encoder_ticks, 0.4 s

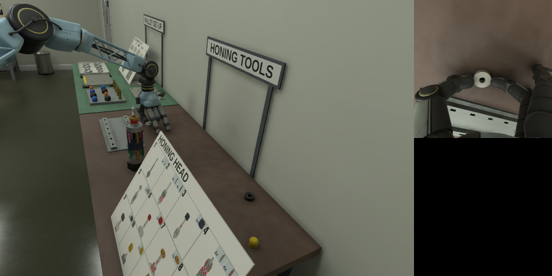R joints -16 66 -37 61 35 64 87, 931 -29 7, -1 -4 -100, -28 -96 4, 31, tips 0 -29 157, 30 108 169, 0 25 160, -30 109 169. Torso joints 436. Camera 15 -759 580, 80 36 -48, 45 -89 9
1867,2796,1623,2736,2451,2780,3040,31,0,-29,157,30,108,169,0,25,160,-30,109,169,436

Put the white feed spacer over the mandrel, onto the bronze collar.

1869,2784,1627,2745,2453,2783,3033,14,0,-27,157,30,100,174,0,21,159,-30,101,173,436
